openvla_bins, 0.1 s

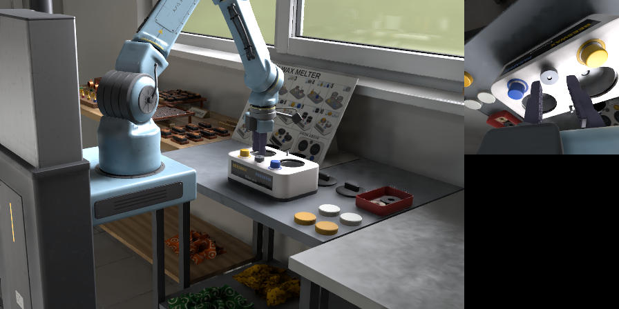R 78 -12 1545, -2 95 30, -37 -29 88, 32. Base. Camera 556, 2 -96 -29

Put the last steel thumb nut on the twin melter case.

125 120 136 128 97 118 121 128 128 128
